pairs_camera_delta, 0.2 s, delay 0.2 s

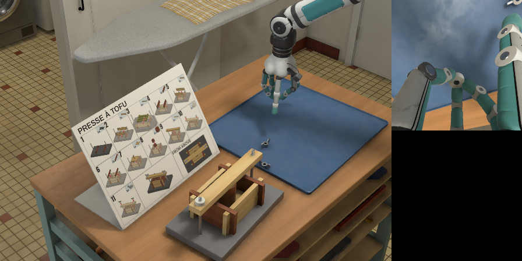R 265 -116 1840, 1 81 59, -86 -29 41, 17, tips 0 -16 145, 95 -31 143, 10 13 145, -10 14 145, -90 -30 145. Base. Camera 1086, -1 -81 -59

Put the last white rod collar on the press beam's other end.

position x=-36 y=+39 z=-110 rotation rx=-0.4 ry=+1.8 rz=+1.1 grip=-15 thumb thumb_x=+0 thumb_y=+20 thumb_z=-13 index index_x=+5 index_y=-2 index_z=-4 middle middle_x=-12 middle_y=-14 middle_z=-11 ring ring_x=+11 ring_y=-15 ring_z=-11 little little_x=+0 little_y=+0 little_z=+0 | base forward=+0 left=+0 turn_left=+0.0
